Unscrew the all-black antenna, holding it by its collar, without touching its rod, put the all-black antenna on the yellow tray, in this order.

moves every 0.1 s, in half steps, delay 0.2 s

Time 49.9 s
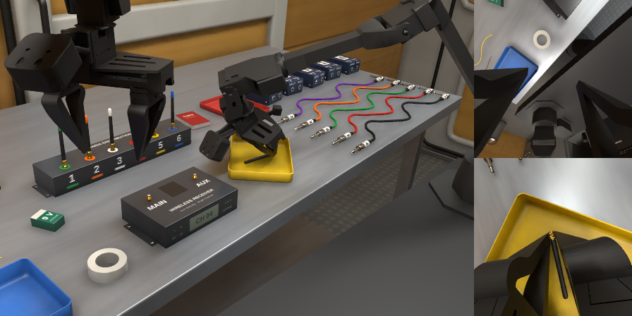C527 R524614473539584536562505422008 L466564373492600497596507472066

R485484500500502511510
R482480501500500511506
hold
hold
R485480500
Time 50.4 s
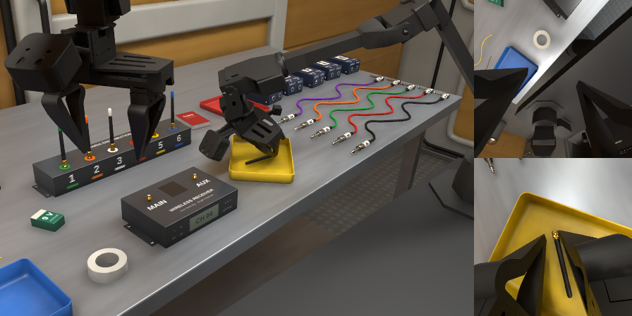C527 R524614473539585536562505422014 L466564373492600497596507472066

R485472500
R487460501498500510500
R490438502497502512500
R497412503496502515525
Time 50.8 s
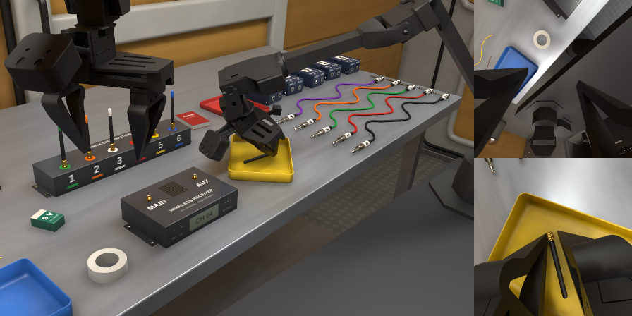C527 R524614473539585536562505422014 L466564373492600497596507472066

R503384503491502522500
R512370503486500529500
R522372501481500535500
R522382499477500538500
